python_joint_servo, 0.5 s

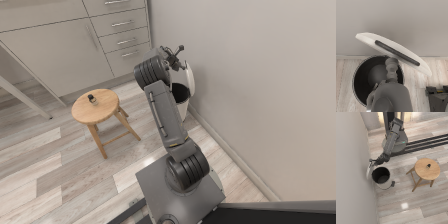R joints 2 48 -34 74 -30 53 -113, 571 -373 568, -12 -76 -64, -94 -12 32, 40. Torso joints 22. Camera 3 113 1069, 51 -32 -80, -53 -85 0
arm.servo_j([0.039, 0.838, -0.593, 1.295, -0.525, 0.920, -1.970])
arm.gripper.move(0.040)
torso.move(0.022)

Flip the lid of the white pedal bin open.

arm.servo_j([0.127, 0.817, -0.593, 1.311, -0.535, 0.852, -2.030])
